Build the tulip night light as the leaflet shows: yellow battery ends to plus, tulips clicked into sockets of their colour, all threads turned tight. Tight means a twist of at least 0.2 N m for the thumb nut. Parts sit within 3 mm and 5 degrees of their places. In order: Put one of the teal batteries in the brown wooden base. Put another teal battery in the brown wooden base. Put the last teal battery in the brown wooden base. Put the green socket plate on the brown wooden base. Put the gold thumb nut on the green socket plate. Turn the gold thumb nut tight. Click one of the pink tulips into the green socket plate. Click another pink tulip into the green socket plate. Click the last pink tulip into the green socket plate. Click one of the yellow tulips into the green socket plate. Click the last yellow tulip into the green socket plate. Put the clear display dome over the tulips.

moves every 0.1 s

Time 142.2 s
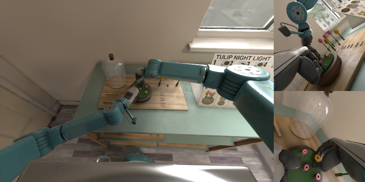C554 R507621355501600500460500592027t516525624i524567625m506568625e579557299 L501623332525584549463555425000t521456580i518457623m506457574e411598264

R500500501500485501500
hold
Rm500499500
hold
R500501501499501500500t500504500i499496500m500496500
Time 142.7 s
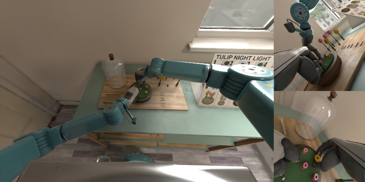C554 R507621355500600501452500588027t515526624i524568625m506568625e581556298 L501623332525584549463555425000t521456580i518457623m506457574e411598264

R500502501499503500500t500505500i499495500m500495500
R500501501500506500500t500505500i500494500m500495500
R500501501500511500500t500507498i500496499m500497499
R500501501500521500500t502523492i498490496m499490495
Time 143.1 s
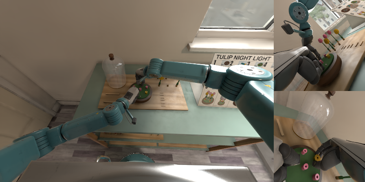C554 R507621355500600500461500592020t515529625i524564626m506564626e580557298 L501623332525584549463555425000t521456580i518457623m506457574e411598264

R500502501500537500500t504534485i497484494m499485492e478506503
R500501501500549500500t505531486i497485494m499486493
R500500502500555499500t508530487i497484494m500486494
R500500502500553499500t511529488e450507501
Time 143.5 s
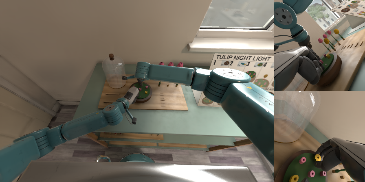C554 R507621355499600500523501597015t509532623i524562625m506563624e567561299 L501623333525583549463555425000t521456580i518457623m506457574e411598265

R501500502500543499500t512528489i498486496m500487495
R501500501500529499500t514525490i498489496m499488495
R499500501500514500500t514522493i498490497m499493497
Rt515516495i498492497m499496498
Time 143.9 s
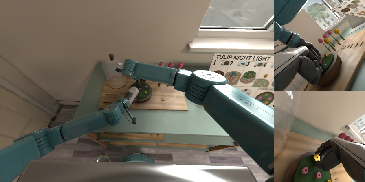C554 R507621355500600500564500577013t508533623i525562625m506560624e554562299 L501623333525584549463555425000t521456580i518457623m506457574e411598264

Rt515512497i498494498m500498499
Rt513509498i498495498m500499500
Rt507506499i498496499m500499500
R499501502500500500500t500502500i500498500m500499500
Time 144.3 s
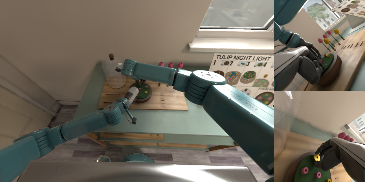C554 R507621355500600500564500577017t510531624i524564625m506561624e554562299 L501623333525584549463555425000t521456580i518457623m506457574e411598265

Rt498501499i501500500m500499499
Rt499500499i500501499m500501499
Rt500499499m500502499
Rt500498500i500503500m500502500
Rt501496500i500504500m500504500
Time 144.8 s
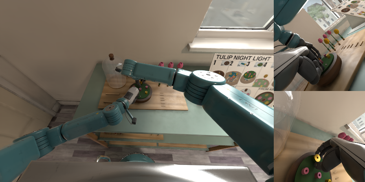C554 R507621355500600500564500577019t508530623i524565625m506563624e553562299 L501623333525584549463555425000t521456580i518457623m506457574e411598264

hold
R500498501500497500500t501497500i500501500 L498515500
R500490502500489500500t503499501m500501501
R500483502500481500500t505499501i499500501m500501501
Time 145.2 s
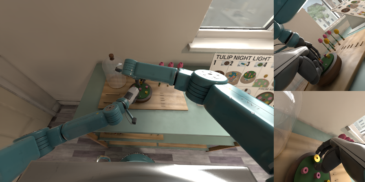C554 R507620355500600500561500579026t509526623i525568625m506566624e556561299 L501623333525583549463555425000t521456580i518457623m506457574e411598264

R500481501500479500500m500502501
R500483501500482500500t503500501e521487504
R500491501499490500500
hold
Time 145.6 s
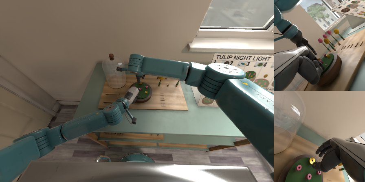C554 R507612355500600500537500593028t514525624i524568626m506568625e564557301 L501623333525584549463555425000t521456580i518457622m506457574e411598265

R500501501t501500500
hold
Ri500501500
Rt500494501i499507502m500494497
Rt500482502i497520502m499483484
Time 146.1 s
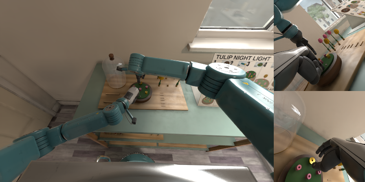C554 R507612355500600500537500593031t515523625i523573627m506565623e564557301 L501623333525584549463555425000t521456580i518457622m506457574e411598265

Rt500470500i494530499m499475464
Rt500469497i493529496m500481460
Rt501478497m501495471
Rm501499486
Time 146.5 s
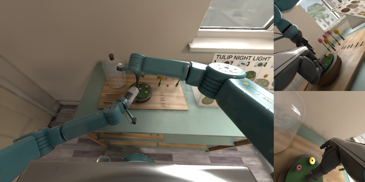C554 R507612355500600500537500593070t515490623i516605624m506544580e564557301 L501623333525584549463555425000t521456580i518457622m506457574e411598265

Rm501499494
Rm500500495
hold
Rm500501498
hold
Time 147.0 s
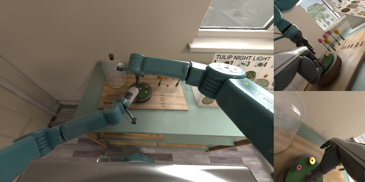C554 R507612355500600500537500593072t516488623i516605624m506544574e564557301 L501623333525584549463555425000t521456580i518457622m506457574e411598265

hold
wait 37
R501502501501498504500t499510502i499489502
R503502501502496508500t499515502i499483502
R504503500502496510500t500515501i500484501
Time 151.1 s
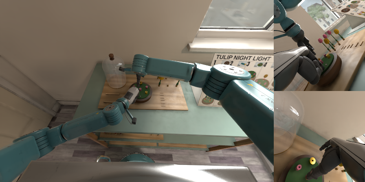C554 R507613355493600502534501594054t515499625i515592626m506544574e568558300 L501623333525584549463555425000t521456580i518457622m506457574e411598265

R503503501502496510500t500510500i500489500
R502503501502496510500t500508500i500489500
R503503501502496510500t500511500i500488500
R503503501502496509500t500510500i500489500
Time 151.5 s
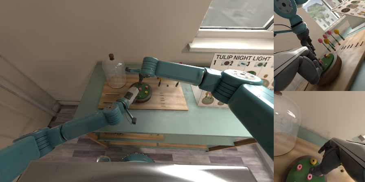C554 R508614355478598504528502596035t515511625i515578626m506544574e577561298 L501623333525584549463555425000t521456580i518457622m506457574e411598265

R503503501502496509500t500509500i500495500
R503503501502496510500t500508500i500495500
R503503501502497510500t500501499i500495499
R503504501502497510500t501517496i502478494m500500498
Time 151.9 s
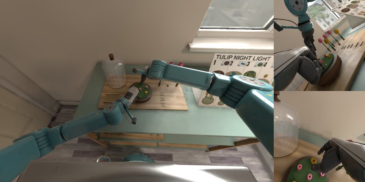C554 R509614355467594506523503597025t515518625i515572625m506544574e584564295 L501623333525584549463555425000t521456580i518457622m506457574e411598265

R502503501502496510500t500503500i500499500m500500501
R503503501502496509500t501511498i501492498m500500499e515504493
R502503501502497508500t500496502i499510503m500500501
R502504501502497508500t500497501
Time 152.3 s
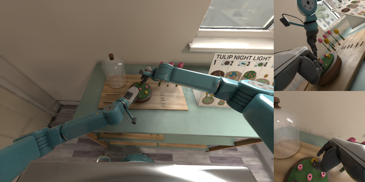C554 R509615355453588507517502598014t516526624i516566625m506544574e590566291 L501623332525584549463555425000t521456580i518457622m506457574e411598264

R502504501501497508500
R502503501501497507500
R502503501501497506500
R502505501502497507500
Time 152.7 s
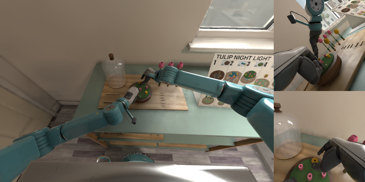C554 R509616355444583506513501599019t515523625i515571626m506544574e594568288 L501623332525584549463555425000t521456580i518457622m506457574e411598265

R502507501502497509500
R500509501502497508500
R498510501501498505500
R496512501
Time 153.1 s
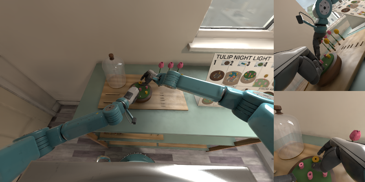C554 R509618355437577506509500600019t515523625i515571626m506544574e596571285 L501623332525584549463555425000t521456580i518457622m506457574e411598265

R496511502500500501500
R498508501
hold
hold
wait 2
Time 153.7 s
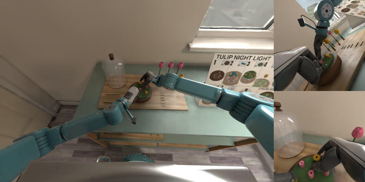C554 R508621355436577506509500600019t515523625i515571626m506544574e594573285 L501623332525584549463555425000t521456580i518457622m506457574e411598265

Rt500505500i500496500
Rt500507500i500494500
Ri500494500
Rt500506500i500494500
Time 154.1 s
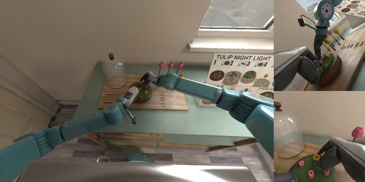C554 R508621355436577506509500600011t515528625i515566626m506544574e594573285 L501623332525584549463555425000t521456580i518457622m506457574e411598265

Rt500502500i500498500
Rt501515495i502483494m500500499
Rt503530487i505469486m500500497
Rt505541479i508459477
R500500501500501500500i508461478m500500497
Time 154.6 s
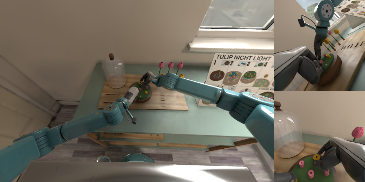C554 R508621355436577506509500600008t516531624i516564625m506544571e594573285 L501623332525584549463555425000t521456580i518457622m506457574e411598265

R500500501500506500500i507460478m500500497
R499500500500511500500m500500497e495509496
R500501500500514500500m500500497
R500501500500515500500
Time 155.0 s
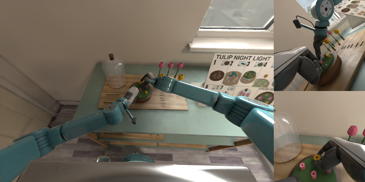C554 R508621355438577516525500597007t513532624i515564625m507544568e593577283 L501623333525584549463555425000t521456580i518457623m506457574e411598265

R500501500500515500500t508539480m500500497
R500501500500515500500
R501501500500514500500
R501501500500513500500t511538480m500500497
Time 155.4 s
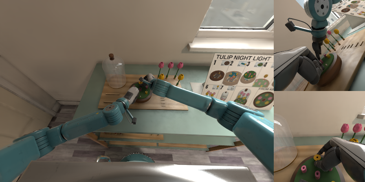C554 R508621355442576528544501590007t510533623i516565626m507544565e588582281 L502623333525583549463555425000t521456580i518457623m506457574e411598265

R501501501500509499500
R501502501501505499500
hold
R502501502
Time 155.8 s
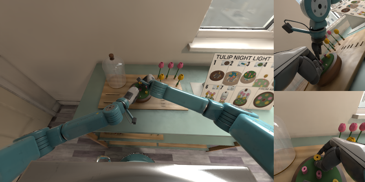C554 R507621355444576532549500587006t510533623i516565626m507544563e586584281 L502623333525583549463555425000t521456580i518457623m506457574e412598265

Rt513537481m500501499
hold
hold
R501501501500505500500
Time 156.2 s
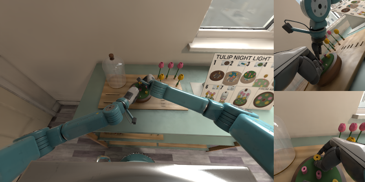C554 R508621355444576532550500587007t512532623i516565626m507545562e586584281 L502623333525583549463555425000t521456580i518457623m506457574e411598265

R501501501500508500500
R501501501500507500500
R501501502500505499500
R501501502t513538480
